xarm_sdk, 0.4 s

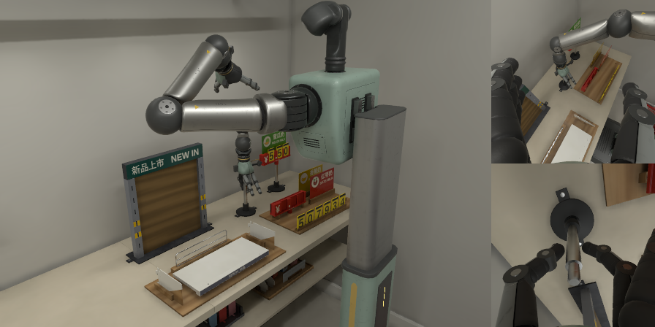R 619 -194 129, -2 -1 -100, -95 31 2, 22, tips 0 -20 144, 23 98 133, 0 19 146, -23 102 129. L 416 73 681, 37 -77 -52, -92 -40 -6, 126, tips 0 76 145, 23 -74 147, 0 -74 147, -23 -74 147. Base. Camera -582 1177 898, 62 -71 -33, -76 -65 -2
right.set_servo_cartesian([618.9, -193.6, 128.5, 178.9, -0.9, -107.8])
right.set_gripper_position(148)
right.move_thumb(0.0, -20.4, 144.4)
right.move_index(23.0, 97.9, 133.3)
right.move_middle(0.0, 19.3, 146.2)
right.move_ring(-23.0, 102.3, 129.2)
left.set_servo_cartesian([415.8, 72.7, 681.4, -173.8, -58.3, -71.7])
left.set_gripper_position(850)
left.move_thumb(0.0, 75.8, 144.9)
left.move_index(23.0, -74.1, 146.5)
left.move_middle(0.0, -74.1, 146.5)
left.move_ring(-23.0, -74.1, 146.5)
base.move(0.0, 0.0, 0.0)

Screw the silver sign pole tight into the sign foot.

right.set_servo_cartesian([620.0, -192.4, 129.1, 178.8, 0.3, -58.8])
right.set_gripper_position(143)
right.move_thumb(0.0, -20.5, 144.3)
right.move_index(23.0, 99.9, 131.3)
right.move_middle(0.0, 18.8, 146.1)
right.move_ring(-23.0, 102.1, 129.5)
left.set_servo_cartesian([415.9, 72.8, 681.4, -173.6, -58.3, -71.8])
base.move(-0.1, -0.1, 0.0)
